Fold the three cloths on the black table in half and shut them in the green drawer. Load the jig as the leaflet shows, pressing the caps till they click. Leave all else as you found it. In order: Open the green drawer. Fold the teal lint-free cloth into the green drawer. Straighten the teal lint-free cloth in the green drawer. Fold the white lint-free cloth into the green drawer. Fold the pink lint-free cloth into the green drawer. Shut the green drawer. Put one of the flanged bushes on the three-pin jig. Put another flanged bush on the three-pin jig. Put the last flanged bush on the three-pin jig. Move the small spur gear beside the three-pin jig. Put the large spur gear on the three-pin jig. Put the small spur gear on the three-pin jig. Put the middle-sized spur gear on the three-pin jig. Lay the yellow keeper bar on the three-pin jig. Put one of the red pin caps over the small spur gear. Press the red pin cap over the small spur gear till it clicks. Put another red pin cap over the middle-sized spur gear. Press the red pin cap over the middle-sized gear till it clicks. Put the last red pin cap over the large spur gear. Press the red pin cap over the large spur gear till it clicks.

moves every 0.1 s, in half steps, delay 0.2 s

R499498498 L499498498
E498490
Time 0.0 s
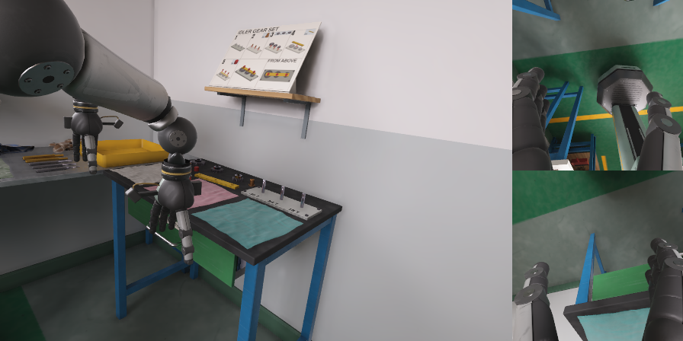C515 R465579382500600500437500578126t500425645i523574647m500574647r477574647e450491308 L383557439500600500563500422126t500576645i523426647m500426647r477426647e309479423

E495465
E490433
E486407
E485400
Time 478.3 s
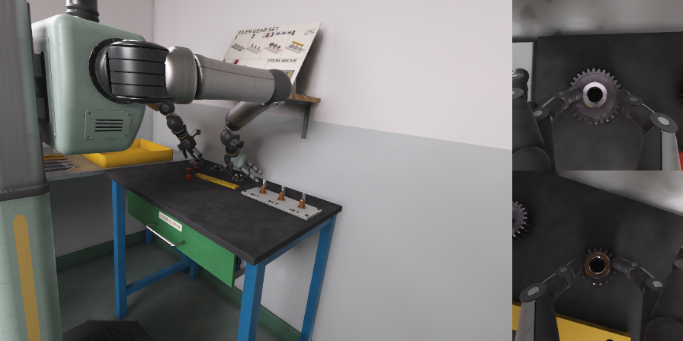C515 R490583539517580558597497475039t500471645i523600631m500527647r477599633e512489440 L430582595541580544571503429041t500533645i523413640m500474646r477413641e336488545

Rt500503500i500503497m500494499r500501499 Li500504502m500514496r500504502
Rt500507498i500499501m500490497r500495504
Rt500505499i500496503m500492498r500494505
Ri500496503m500492498r500494505 Li500502501r500502500
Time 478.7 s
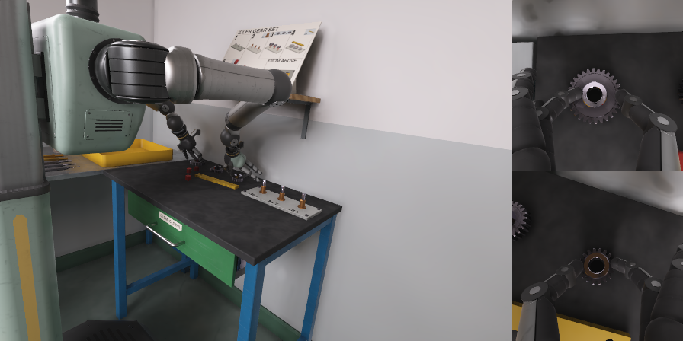C515 R490583539517580558597497475035t500472645i523599632m500525647r477602630e512489440 L430582595541580544571503429041t500532645i523419644m500473646r477420644e336488545

Rt500504499i500496503m500491498r500494505
Rt500505499i500494504r500493505
Rt500506499i500494504m500490498r500493504
Ri500494504m500490497r500493504
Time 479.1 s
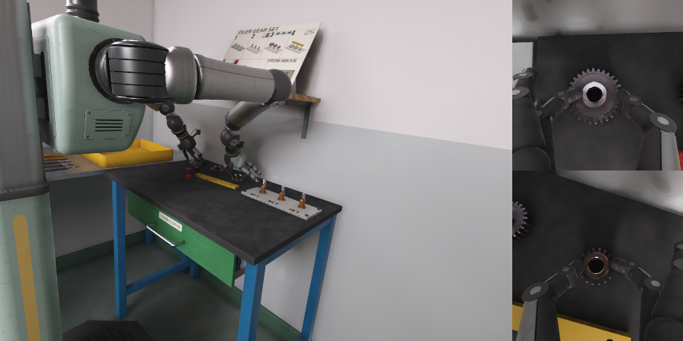C515 R490583539518580558597497475033t500473645i523594636m500524647r477595635e512489440 L430582595541580544571503429041t500532645i523421645m500473646r477423645e336488545

Ri500494504r500493504
Ri500495503m500490497r500493504
Rt500507498m500489497r500493504
Rr500494503
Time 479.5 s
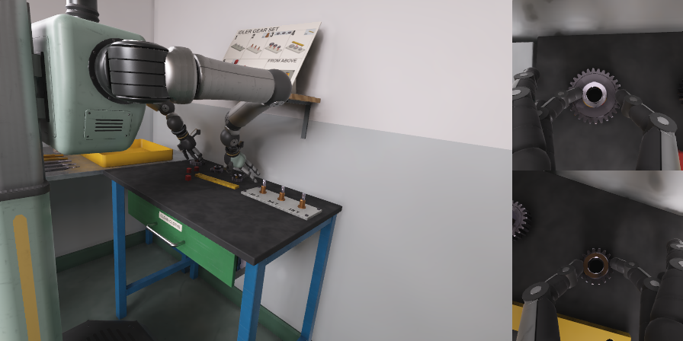C515 R490583539518580558597497475033t500473645i523588640m500524647r477587640e512489440 L430582595541580544571503429041t500532645i523421645m500473646r477423645e336488545

Ri500498501r500495502
Ri500498501
Ri500498501m500488496
Rm500490497 Lt500491498i500501500m500512497
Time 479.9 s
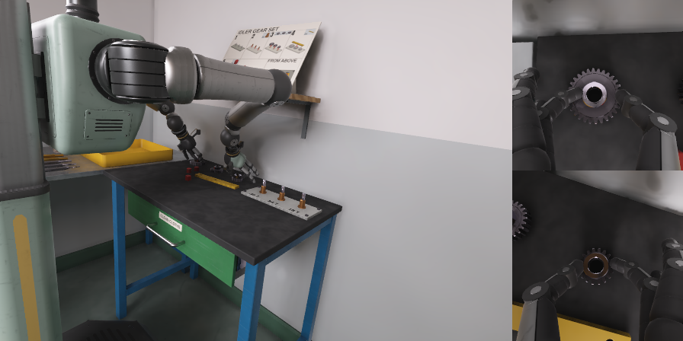C515 R490583539518580558597497475033t500473645i523584643m500524647r477579645e512489440 L430582595541580544571503429041t500532645i523421645m500473646r477423645e336488545

Rt500503499i500499500m500496499 Lt500496499m500505499
Rt500499500i500501500m500501500r500501500 Lt500501500i500499500m500499500
Li500499500
Rt500499500m500501500 Lt500501500m500499500
Rt500499500m500501500 L500496497t500501500
Rm500501500 L500494497t500499500i500482489r500481489
Rt500499500 Li500476484m500501500r500475484
Rt500499500 Lt500495499i500481487m500507499r500480487
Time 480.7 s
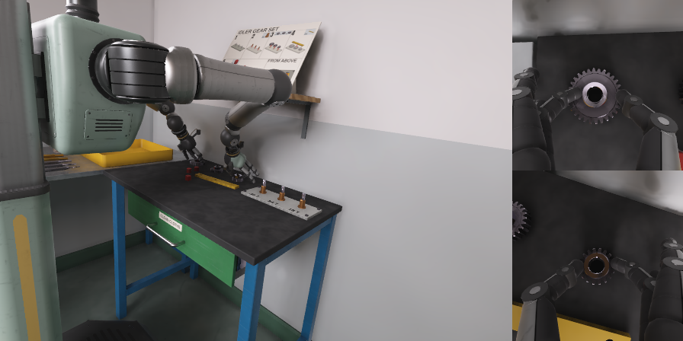C515 R490583539517580558597497475035t500472645i523584643m500525647r477579645e512489440 L430582595541580544571503429044t500533645i523421645m500472646r477423645e336488545

Lt500491498i500497497m500512497r500496498
Rt500501500i500514490m500499500r500519488 Lt500491498i500505504m500513497r500504503
Ri500519486m500497499r500524484 Li500506505r500506504
R500496497t500505499i500514490m500492498r500518488 Lt500497499i500507505m500507498r500507505
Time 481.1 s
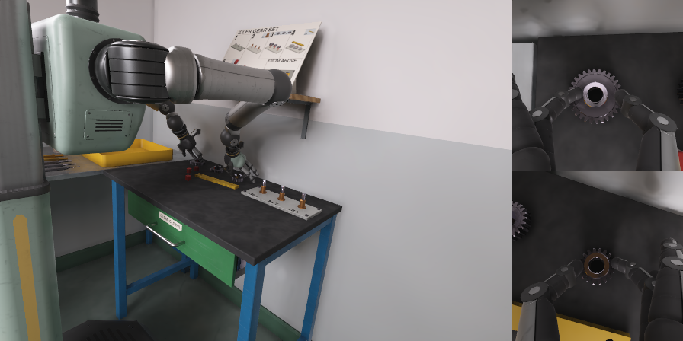C515 R490583539517580558597497475037t500472645i523584643m500526647r477579645e512489440 L430582595541580544571503429038t500530644i523401632m500475646r477401632e336487545

Rt500508498i500502499m500487496r500501499 Lt500497499i500507505m500507498r500507504
Rt500505499i500495504m500491498r500494505 Lt500496499m500508497r500506504
R499498499t500505499i500494505 Lt500493499i500505503m500512497r500506504
Ri500495503r500493504 Lr500505503
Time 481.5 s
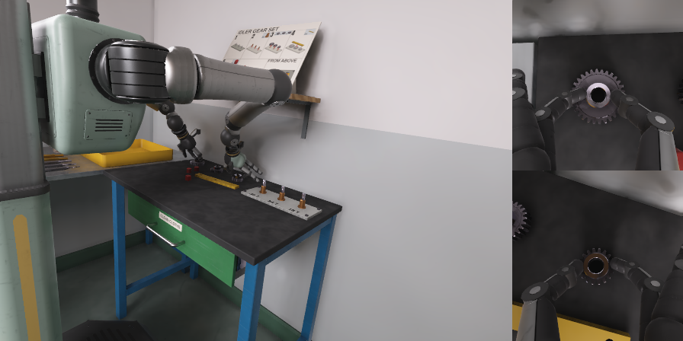C515 R490583539517580558597497475033t500473645i523599632m500524646r477598632e512489440 L430582595541580544571503429030t500526643i523409639m500478645r477409638e336487545

Rr500493504 Lt500492499r500505503
Ri500497502m500491497r500493504 Li500503502m500511497r500506503
Rt500506499r500494503 Lt500491498i500503502m500511497r500505503
Ri500502499m500490497r500494503 Lm500512497r500505503
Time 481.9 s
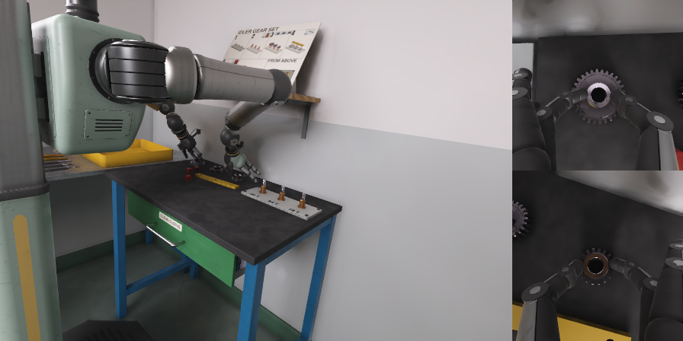C515 R490583539518580558597497475033t500473645i523590639m500524647r477589639e512489440 L430581595541580544571503429028t500525644i523414642m500480645r477416641e336487545

Ri500502499r500494503 Li500501500
Lt500495499i500498499m500505499r500501500
Rt500507498r500496502 Lt500498500i500496497r500496498
Ri500499500m500489497r500497502 Lr500493496
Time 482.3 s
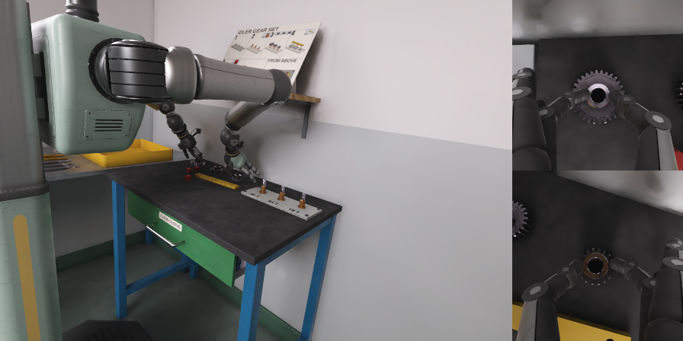C515 R490583539518580558597497475033t500473645i523589640m500524647r477582642e512489440 L430581595541580544571503429022t500523644i523417643m500483645r477421645e336487545

Li500496497r500492496
Lt500499500i500498499m500502500r500497499
Rt500507498m500488496 L497502497i500501501m500501500r500503502
Rr500499500 L497498497t500500499m500499500r500506503
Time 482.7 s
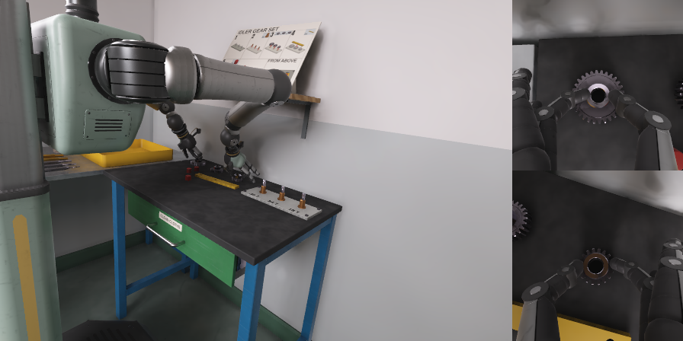C515 R490583539518580558597497475033t500473645i523586642m500524647r477579645e512489440 L431581595541580544571503429023t500523644i523413641m500483645r477416642e336487545

Rm500487496 L499494499t500501500
Rt500508498 L499492499t500500499
L499492499t500501500
L500492497t500504500i500497498m500495500r500495497
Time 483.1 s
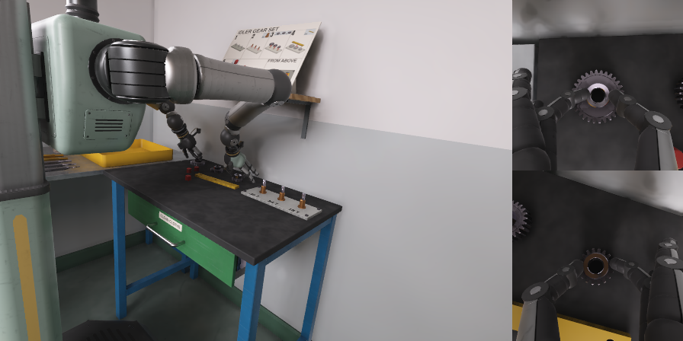C515 R490583539518580558597497475033t500473645i523583643m500524647r477577645e512489440 L430580595541580544571503429024t500524644i523414642m500482645r477419644e336487545

Lt500508501i500490493m500490501r500487493
Rm500486496 Lt500508501i500489492m500489501r500486492
Rt500509498 Li500489492r500487491
Rm500485495 Li500491493m500495501r500489492
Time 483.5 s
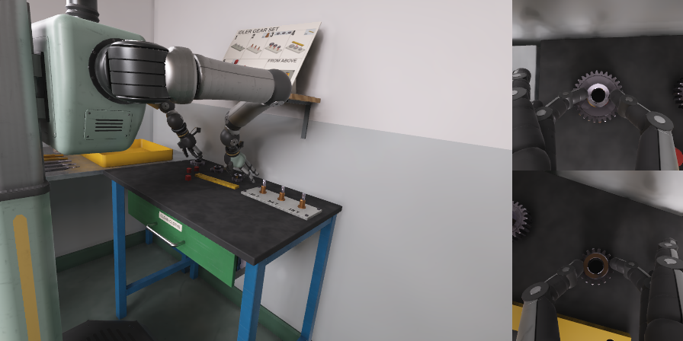C515 R490583539518580558597497475033t500473645i523583643m500524647r477577645e512489440 L430579595541580544571503429031t500526644i523411640m500478645r477415642e336487545

Lt500503501m500496501
Lt500511503m500489503r500495496
Lt500526504i500498498m500475503r500498498
Lt500536501m500466501
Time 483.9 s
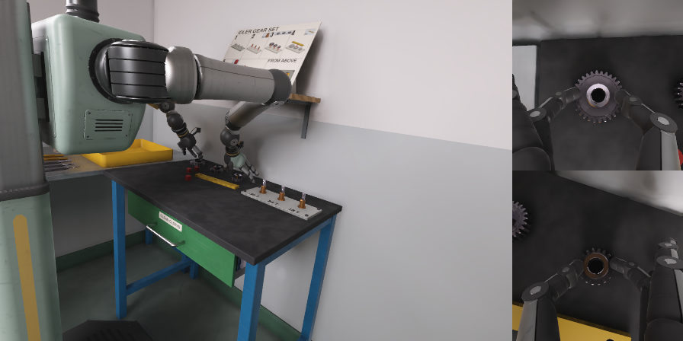C515 R490583539518580558597497475033t500474645i523583643m500524647r477577645e512489440 L430579595541580544571503429045t500532645i523400631m500470646r477400631e336487545

Lt500533499m500466498r500497497
Lt500523497
hold
Lt500507498
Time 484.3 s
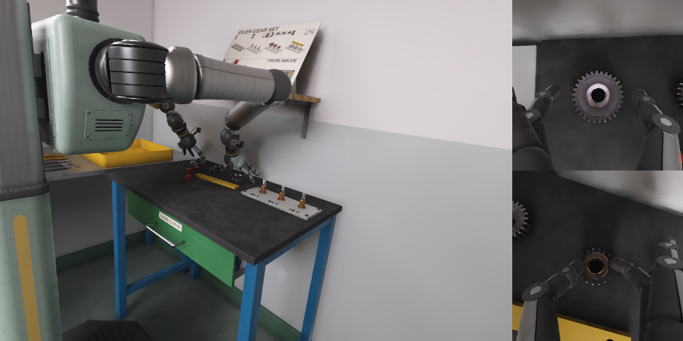C515 R490583539518580558597497475033t500474645i523583643m500524647r477577645e512489440 L430579595541580544571503429097t500557649i523398630m500443650r477400632e336487545

Lt500504498
Lt500500499m500502500r500497497
Lt500495499m500506499
Lt500492499m500509499
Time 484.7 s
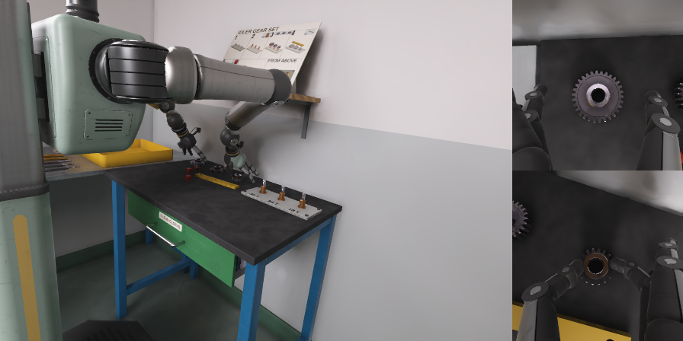C515 R490583539518580558597497475033t500474645i523583643m500524647r477577645e512489440 L430579595541580544571503429126t500574646i523398629m500427647r477400632e336487545

Lt500490499m500510499
Lt500490500m500510500
Lt500491500m500510500
Lt500493500m500511500
